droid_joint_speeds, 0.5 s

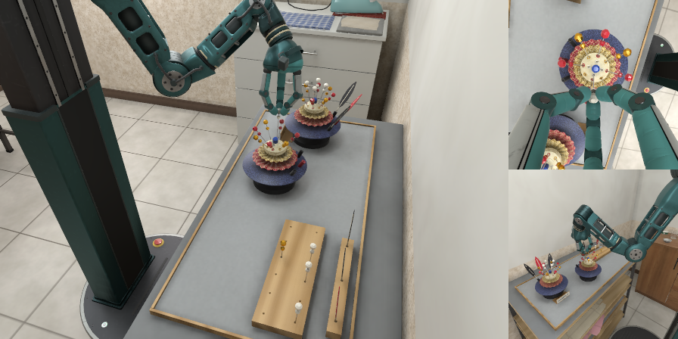R joints -33 16 113 -43 -100 -155, 450 111 213, 3 -28 -96, -96 27 -11, 7, tips 0 -12 152, 11 6 152, -9 5 152. Torso joints 792. Base. Camera 638 -674 675, -24 74 -63, 95 30 -1

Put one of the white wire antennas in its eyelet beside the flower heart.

[0.01, -0.01, -0.02, 0.01, 0.02, 0.02, 1.00, 0.000, 0.000, 0.000, 0.000, 0.000, 0.000, 0.000, 0.000, 0.000, 0.000, 0.000, 0.000, 0.000]
